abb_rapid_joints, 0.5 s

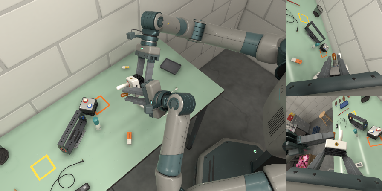R joints 71 28 -42 96 -85 89 31, 639 -37 258, 3 70 -72, 54 -61 -58, 70. L joints 65 20 -46 123 -146 96 116, 683 22 279, 78 -34 -52, 33 -49 81, 25. Torso joints 630. Base. Camera 508 538 1099, 12 -53 -84, -98 -19 -1
T_ROB_R: MoveAbsJ [71.2,27.5,-42.1,95.9,-84.9,89.5,30.8], vmax, fine, tool0;
T_ROB_R: g_MoveTo 69.8;
T_ROB_L: MoveAbsJ [65.4,20.2,-45.5,122.9,-146.4,96.2,116.3], vmax, fine, tool0;
T_ROB_L: g_MoveTo 25.2;
Set_torso [629.6];
Set_base [0.0,0.0,0.0];

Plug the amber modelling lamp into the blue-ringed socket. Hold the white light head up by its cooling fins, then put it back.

T_ROB_R: MoveAbsJ [71.1,27.5,-42.0,95.9,-84.8,89.4,30.6], vmax, fine, tool0;
T_ROB_R: g_MoveTo 59.7;
T_ROB_L: MoveAbsJ [65.7,20.7,-45.0,124.6,-146.2,97.8,117.0], vmax, fine, tool0;
T_ROB_L: g_MoveTo 32.7;
Set_base [0.1,0.1,0.0];
